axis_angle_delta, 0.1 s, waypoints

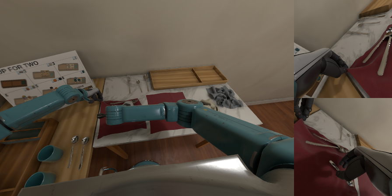R 419 62 875, 0 0 -100, 93 -37 0, 20, tips 15 30 124, 21 64 125, 4 65 125. L 551 253 871, 1 -9 -100, -98 21 -2, 0, tips 14 -51 120, 22 -55 126, 4 -51 124. Base. Camera 127 -10 1402, 60 -8 -79, -13 -99 0

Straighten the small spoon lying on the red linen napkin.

right position: 0.0 0.0 -0.8; rotation: -0.04 0.12 0.99 0.8; gripper: 2.0; thumb: 0.0 -0.1 0.0; index: 0.0 0.0 0.0; middle: 0.0 0.0 0.0
left position: 0.0 0.1 0.0; rotation: 0.20 0.16 0.97 0.5; gripper: 0.0; thumb: 0.2 -0.5 -0.2; index: -0.2 1.3 -0.5; middle: 0.1 0.3 -0.1
base: 0.0 0.0 0.0
